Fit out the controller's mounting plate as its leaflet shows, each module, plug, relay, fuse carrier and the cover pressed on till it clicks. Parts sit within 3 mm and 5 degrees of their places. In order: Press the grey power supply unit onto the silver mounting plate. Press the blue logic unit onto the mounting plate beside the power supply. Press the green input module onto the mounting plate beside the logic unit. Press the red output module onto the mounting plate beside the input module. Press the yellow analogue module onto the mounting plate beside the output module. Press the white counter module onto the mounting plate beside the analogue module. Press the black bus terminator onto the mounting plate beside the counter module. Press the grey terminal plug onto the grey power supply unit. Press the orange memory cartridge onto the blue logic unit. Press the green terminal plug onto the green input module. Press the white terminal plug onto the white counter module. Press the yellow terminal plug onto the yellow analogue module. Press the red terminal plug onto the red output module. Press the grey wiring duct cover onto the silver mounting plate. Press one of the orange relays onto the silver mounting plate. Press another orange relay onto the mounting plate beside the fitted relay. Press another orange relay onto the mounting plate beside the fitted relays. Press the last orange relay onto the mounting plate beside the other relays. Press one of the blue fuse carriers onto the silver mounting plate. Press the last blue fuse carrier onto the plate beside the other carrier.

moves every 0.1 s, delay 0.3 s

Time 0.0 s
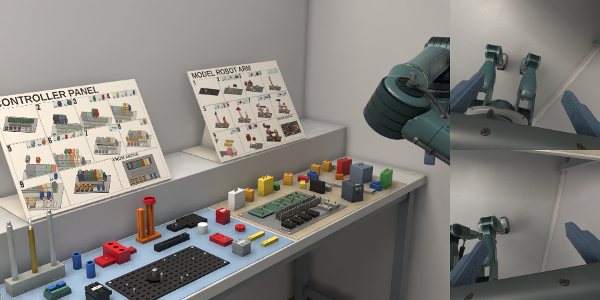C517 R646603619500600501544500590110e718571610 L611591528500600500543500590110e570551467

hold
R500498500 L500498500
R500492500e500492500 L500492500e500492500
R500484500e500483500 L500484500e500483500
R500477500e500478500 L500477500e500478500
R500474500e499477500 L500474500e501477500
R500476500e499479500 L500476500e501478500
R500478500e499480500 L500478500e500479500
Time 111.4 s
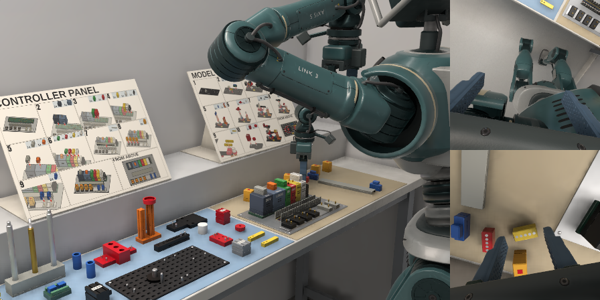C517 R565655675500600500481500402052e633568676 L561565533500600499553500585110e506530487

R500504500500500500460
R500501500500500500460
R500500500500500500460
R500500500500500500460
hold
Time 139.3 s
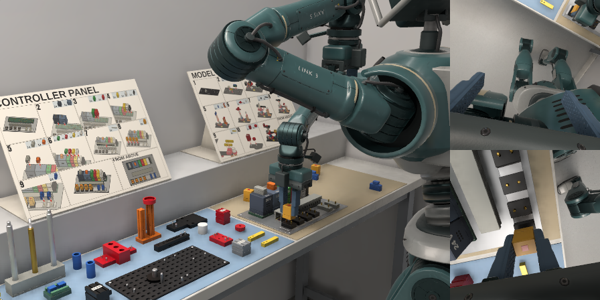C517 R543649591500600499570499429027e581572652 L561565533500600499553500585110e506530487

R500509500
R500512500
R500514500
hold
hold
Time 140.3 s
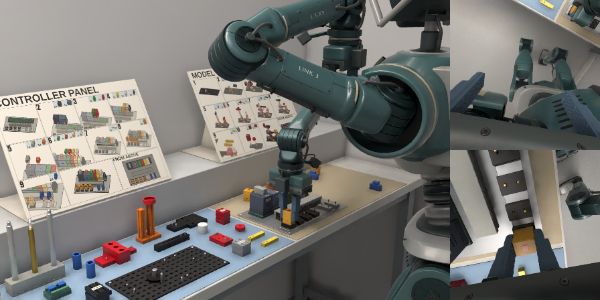C517 R543653591500600500571499429027e581574651 L561565533500600499553500585110e506530487

hold
R500500500500500500510
R500500500500500500509
hold
hold
R500495500
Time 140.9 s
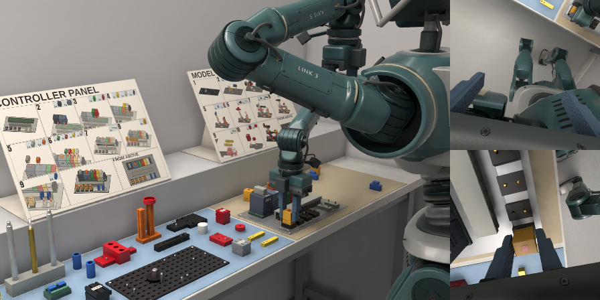C517 R543653591500600500571499429035e581574651 L561565533500600499553500585110e506530487

R500488500
R500477501
R500464501
R502465507501499499508
R506479519502499498500
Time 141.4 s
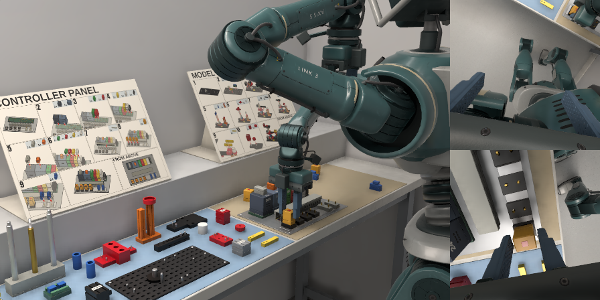C517 R543649591500600500571499429036e581573652 L561565533500600499553500585110e506530487

R512491535503498497500
R517497550505497495500e528489524
R519500559506496495500e532487525
R521501562506496495500
R521500562506497494500
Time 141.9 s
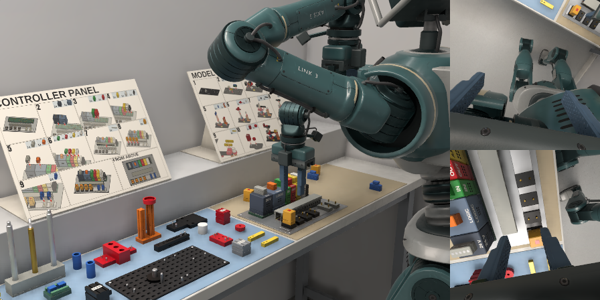C517 R547637602503600503572500431044e586564658 L561565533500600499553500585110e506530487

R520498562506497494500
R521499562507496494500
R520499562507496495500
R520500562507496495500
R520500562507496495500e529493507
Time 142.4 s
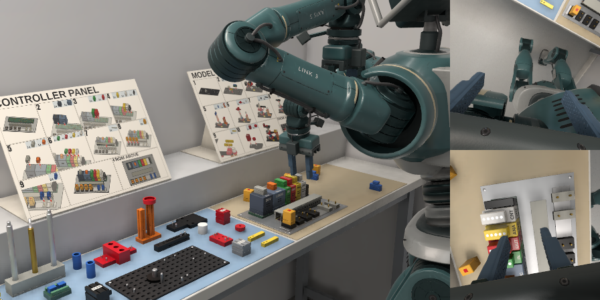C517 R558636637513598515577500436044e606559670 L561565533500600499553500585110e506531487

R520499562507497495500
R520498562507497495500
R520501562507496495500
R520505563507496496500
R519513559507496496500
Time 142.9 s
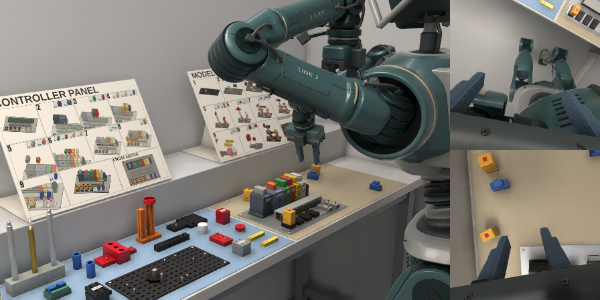C517 R571636674521593529582500442044e626557676 L561565533500600499553500585110e506531487

R518522554507496496500e506508501
R513524542506497497500e499506500
R507518525
R502510511502499500500
hold
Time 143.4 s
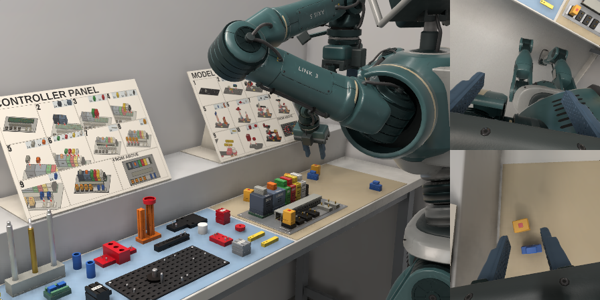C517 R581643703526588541585499448044e632559677 L561565533500600499553500585110e506530487

R500501500
hold
hold
R500504500500501500500
R500509499
R499515499
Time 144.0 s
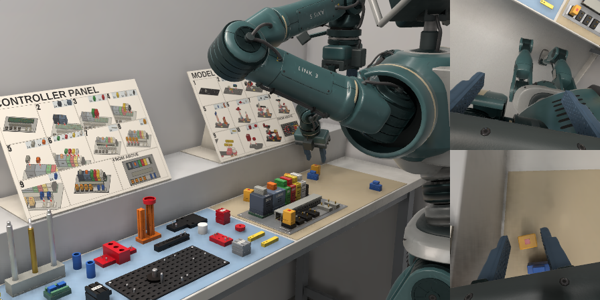C517 R582647707526587543586500449044e632561677 L561565533500600499553500585110e506530487

R499519500
R500519500
R500514500
R500508500
R500504500500500500460
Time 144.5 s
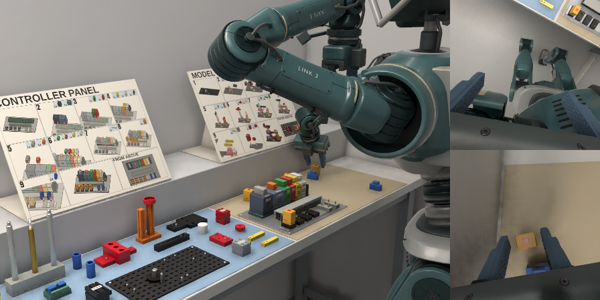C517 R582654707526586543585500448044e628564676 L561565533500600499553500585110e506530487

R500501500500500500460
R500500500500500500461
hold
hold
hold
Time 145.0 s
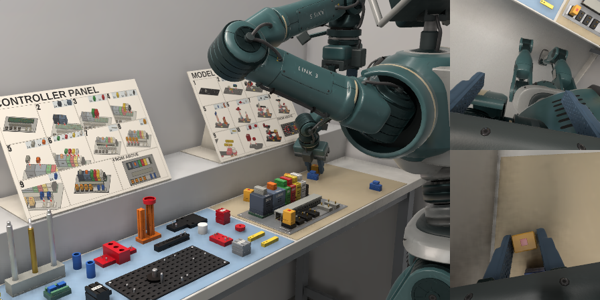C517 R582657707526586543585500448029e628565676 L561565533500600499553500585110e506530487

R500499499
R500492499
R500483500
R499469499
R498458494
R495456481500502500500
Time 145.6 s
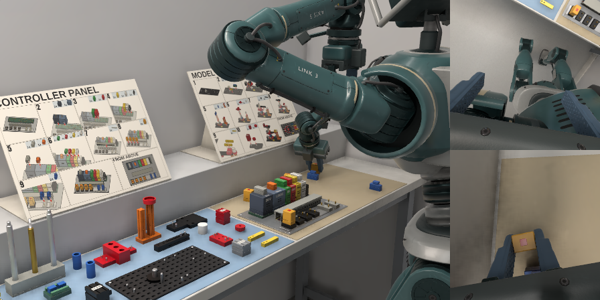C517 R582654707526586543585500448027e628565676 L561565533500600499553500585110e506530487

R491462467500503499500
R486477453500503499500e485487498
R484492444500504499500e474492497
R483499440500504499500
R483500439499504500500
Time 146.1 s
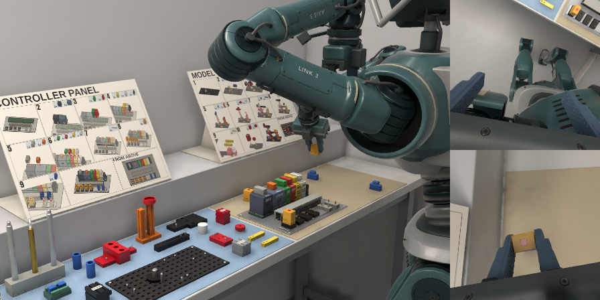C517 R577634693527587542584500446027e631556676 L561565533500600499553501585110e506531487

R483501440499504500500
R483501440500504500500
R483501440500504500500
R483501440499504500500
R483500439499504500500
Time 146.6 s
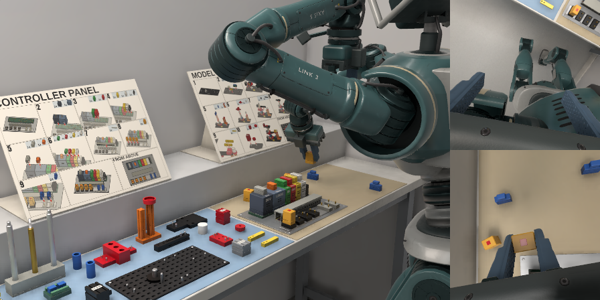C517 R569633664530587540580500440027e616556674 L561565533500600499553501585110e506531487

R483500440500504500500
R482501440500504500500e456506469
R483503441500504500500e456497462
R483512440499504500500e457501458
R484520444499503500500
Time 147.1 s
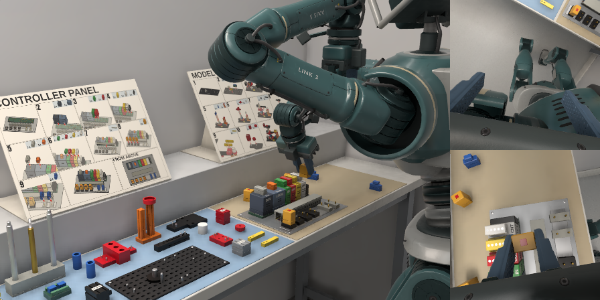C517 R558634627534587537575500433027e587561659 L561565533500600499553501585110e506531487

R487528455500503501500
R491532467500502501500
R495524483
R498513495
R500505500
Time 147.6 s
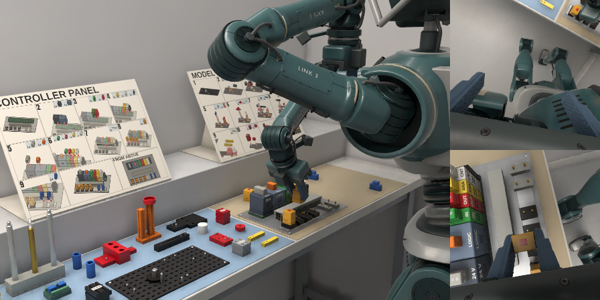C517 R551643601536586535570499429027e571565640 L561565533500600499553501585110e506530487

hold
R500500500
hold
hold
R500502500
R500505499
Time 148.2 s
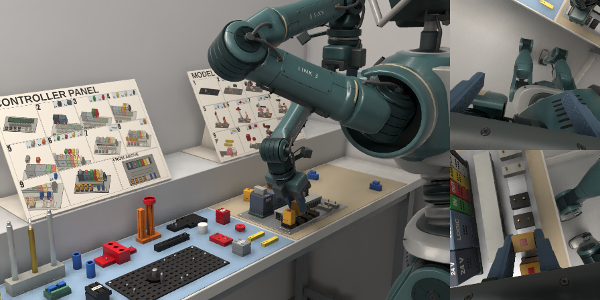C517 R551649598536587535570499429027e569570636 L561565533500600499553500585110e506530487

R500507499
R500507500
R500507501
R500509500
R500511500
R500513500
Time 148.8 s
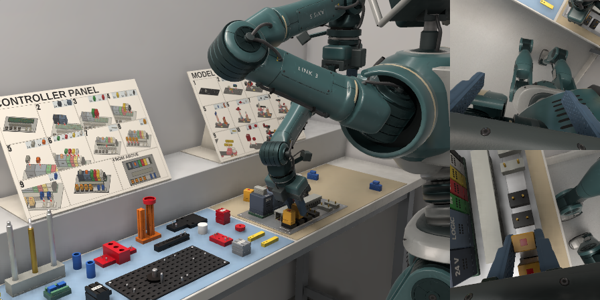C517 R551651598536587535570500429027e569572635 L561565533500600499553500585110e506530487

R500511500
R500510500
R500505500
R500501500
R500500500
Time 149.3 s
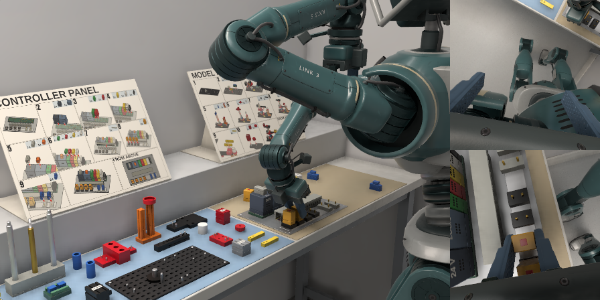C517 R551653598536586536570500429027e569573634 L562565533500600499553500585110e506530487

hold
hold
hold
R500500500500500500510
R500500500500500500509
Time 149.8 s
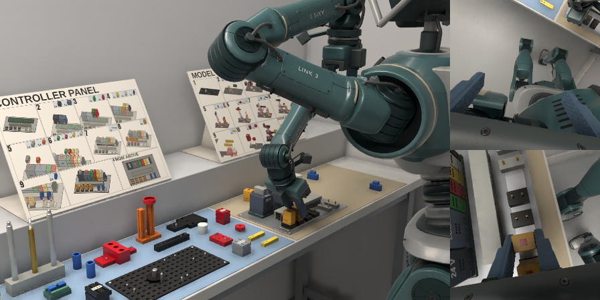C517 R551653598536587535570500429027e569573635 L561565533500600499553500585110e506530487

hold
hold
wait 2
R500496500
R500489500
R500478500
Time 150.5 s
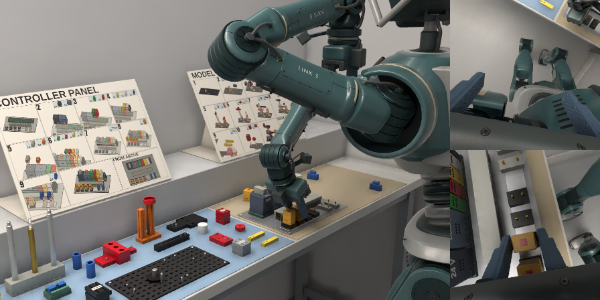C517 R551653598536587535570500429036e569573635 L561565533500600499553500585110e506530487

R499466501
R500465506500499500508
R501475515500498500500
R502487530500496499500
R502495545500494499500
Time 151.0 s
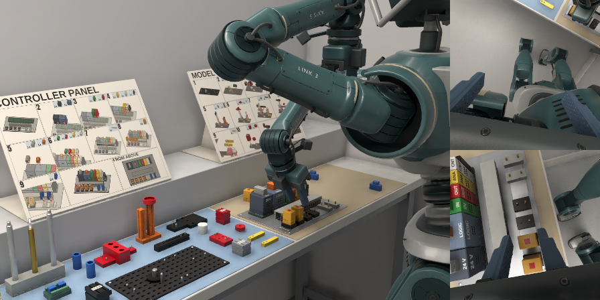C517 R550641599535587535571500429038e569567637 L561565533500600499553500585110e506530487

R502499555500492500500
R502500560500491500500
R503500560500491500500
R502500560500491500500
R502500561501491500500
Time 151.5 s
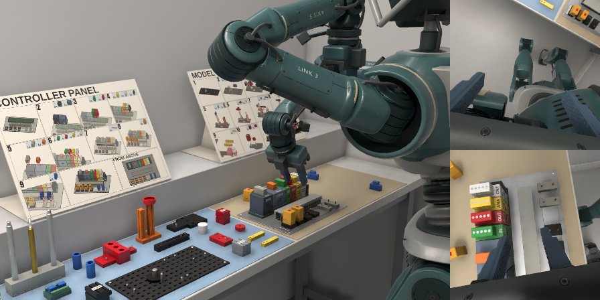C517 R551636624531587539579499439044e581559653 L561565533500600499553500585110e506530487

R502500560501492500500
R502502560500491500500
R503508561500491500500
R503515557500492500500
R502523551500492500500e516508508
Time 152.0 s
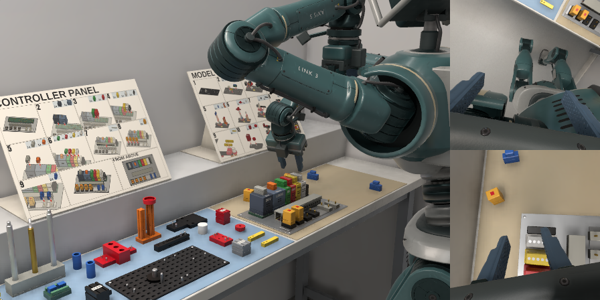C517 R553636654524587543587500451044e595556664 L561565533500600499553500585110e506530487

R501523539500494500500e508508504
R501516522501497501500
R500508510501498501500
hold
hold
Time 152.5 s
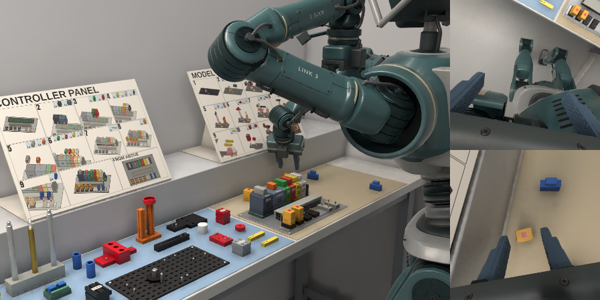C517 R554646681518587546593500463044e606559670 L561565533500600499553500585110e506530487

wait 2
R500504499
R500510499
R500516500
R500519500
R500518500499500500500
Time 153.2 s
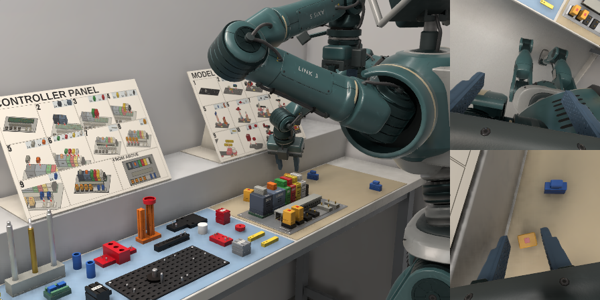C517 R554647682517587547593500464044e606560670 L561565533500600499553500585110e506530487

R500514500
R500509500
R500504500500500500460
R500501500500500500460
R500500500500500500460
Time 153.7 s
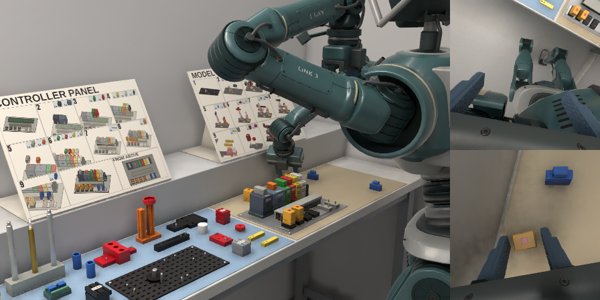C517 R554656682518587546593500464044e604565669 L561565533500600499553500585110e506530487

R500500500500500500467
hold
hold
R500498500
R500492500
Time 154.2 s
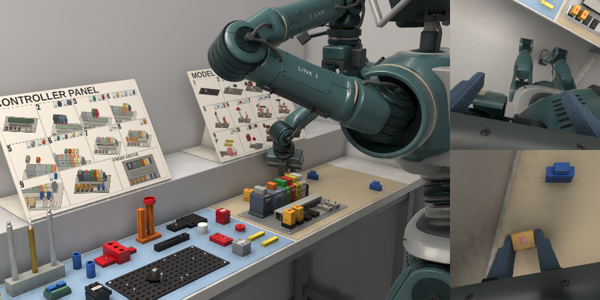C517 R554657682518587546593500464027e604565669 L561565533500600499553500585110e506530487

R500483500
R500470498500501500500
R500459494
R500455482500503500500
R501460467500506500500
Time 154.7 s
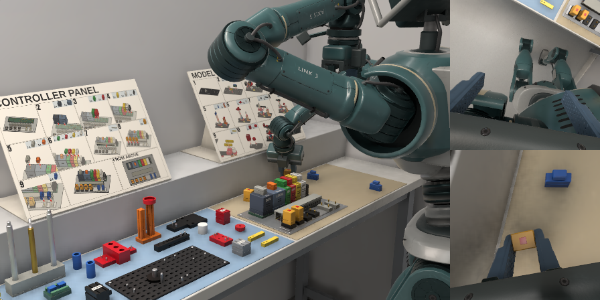C517 R554650682518587546593500464027e606561670 L561565533500600499553500585110e506530487

R502475453501508499500e485485492
R502489442500509499500
R502498438500510499500
R502500437500510500500
R503502437500510500500
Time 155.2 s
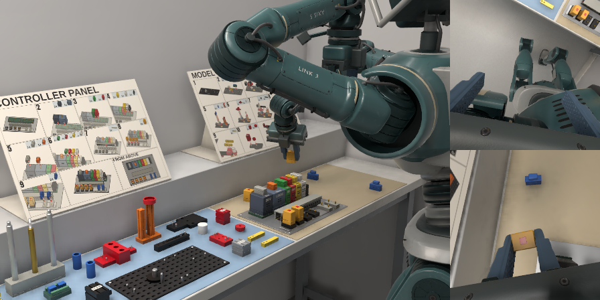C517 R554633662522587544589500454027e602552668 L561565533500600499553500585110e506531487

R502505438500510500500
R502514437499510499500
R502523439499510500500
R502530443500509500500
R502532450500508500500
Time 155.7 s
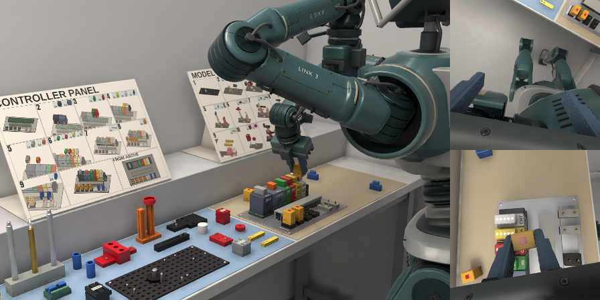C517 R555634630530587540580500440027e588556659 L561565533500600499553501585110e506531487

R501524466499505500500
R500512483499502501500
R500505494
R500502499500501500500
hold
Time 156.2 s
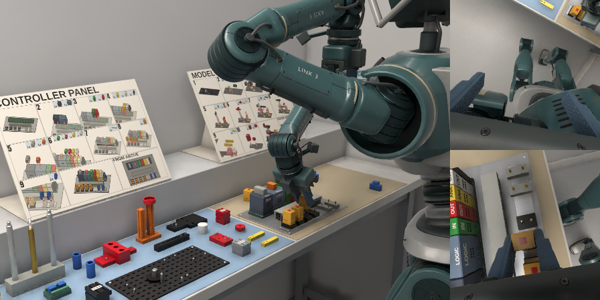C517 R556648605536587535571499429027e574570643 L561565533500600499553500585110e506530487

R500499500500500500500
R501500500
R500502500
R500505500
R500506500
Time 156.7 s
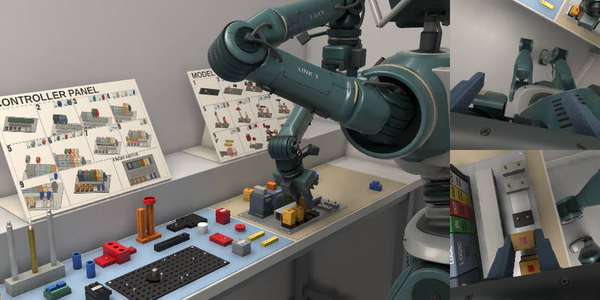C517 R556649604536587534570499429027e573570643 L561565533500600499553500585110e506531487

R500507500
R500508500
R500509500
R500511500
R500513500
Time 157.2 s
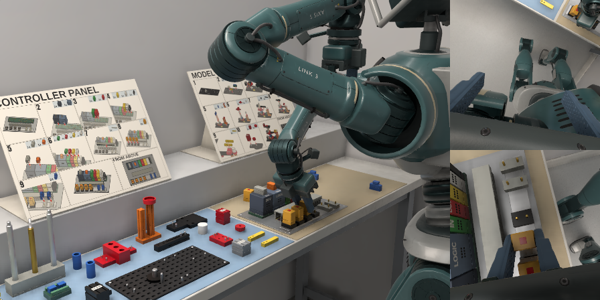C517 R557651604536587535570499429027e573572642 L561565533500600499553500585110e506531487

hold
hold
R500505501
R500500501e501494503
R500499501e500495501
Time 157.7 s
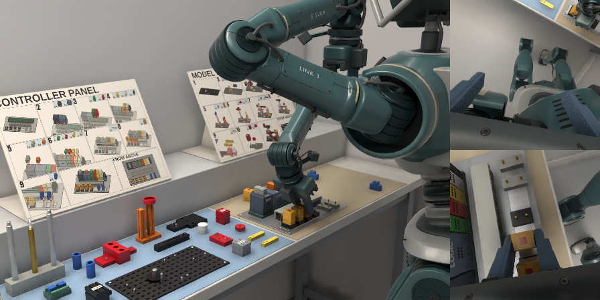C517 R556653604536586536570500429027e573573641 L562565533500600499553500585110e506531487

hold
hold
hold
R500499500501500500510
R500499500501500500509
R500500500500500500500
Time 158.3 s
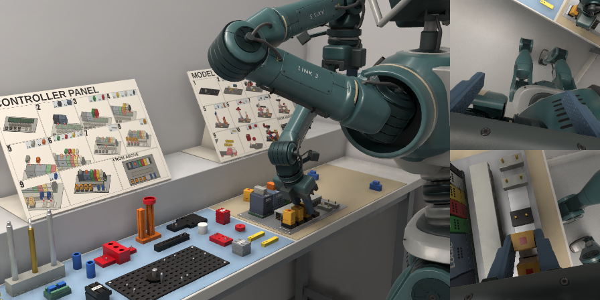C517 R556653604536587534570499429027e573572642 L561565533500600499553500585110e506530487

R500500500
R500499500
R500492500
R500483500
R499469500499500500500
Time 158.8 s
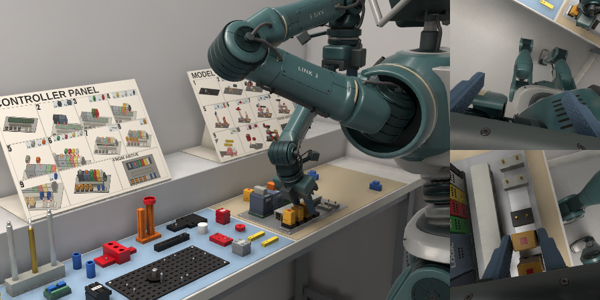C517 R556652604536587535570500429036e573572642 L561565533500600499553500585110e506530487

R498460502499498500500
R492468509498489502500
R484482517496480503500
R475493526492469504500
R468499532489459505500
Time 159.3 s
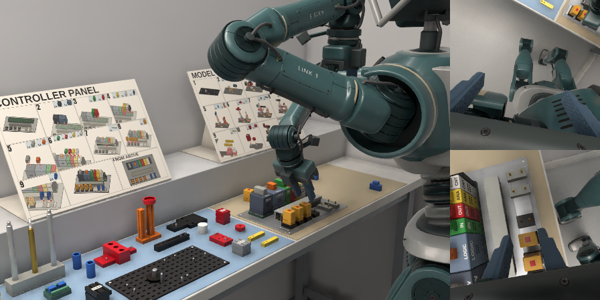C517 R555638605534588535573499431036e575562646 L561565533500600499553500585110e506530487

R465501535488455504500
R465501534487454502500
R467502532488455499500
R469501530488456498500
R472504529489459496500
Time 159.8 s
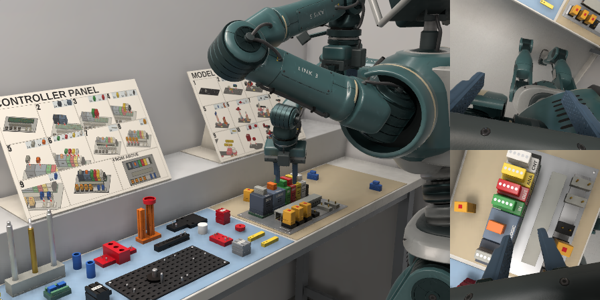C517 R540635621503595530600499493036e587557658 L561565533500600499553500585110e506530487

R475509528491460495500
R477516526492462494500
R478524525493465493500
R484526519495473494500
R491519510498484497500
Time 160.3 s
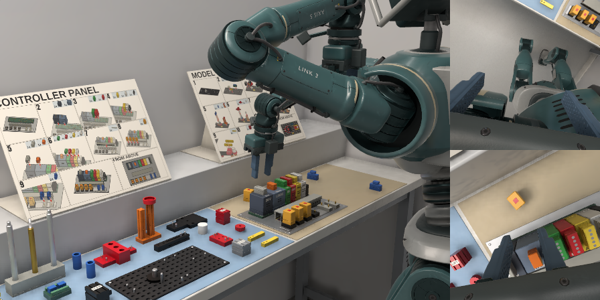C517 R526637636493599509580500560036e593560663 L561565533500600499553500585110e506530487

R497510503499493499500
R499504501500498500500
R500501500
hold
hold
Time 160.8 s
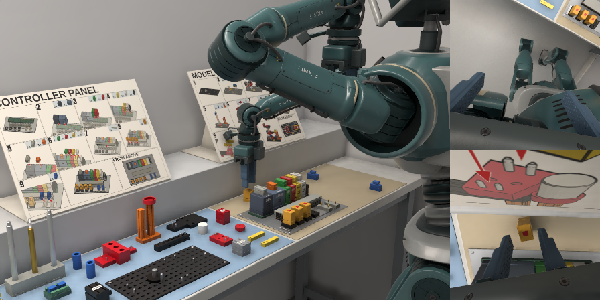C517 R519648645500600499550501587036e588568659 L561565533500600499553500585110e506530487

R500504500
R500508500
R501514499
R500517499
R500516500
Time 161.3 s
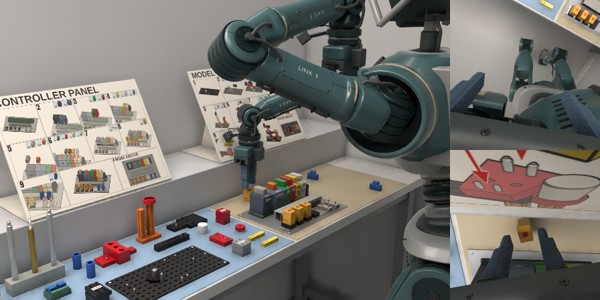C517 R519649645500600500550500587036e588569659 L561565533500600499553500585110e506530487

R500512500
R500507500
R500503500501501501464
hold
R500500500500500500500
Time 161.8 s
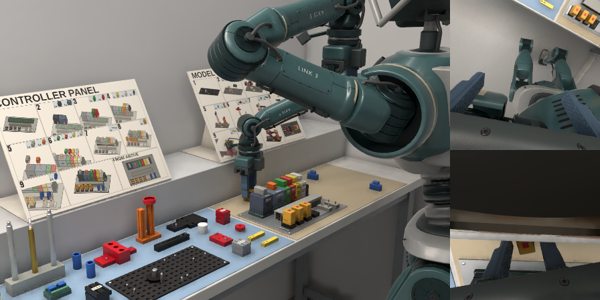C517 R519656645500600500550500587036e587573657 L561565533500600499553500585110e506530487

hold
R500500500
hold
R500499500
R500492500
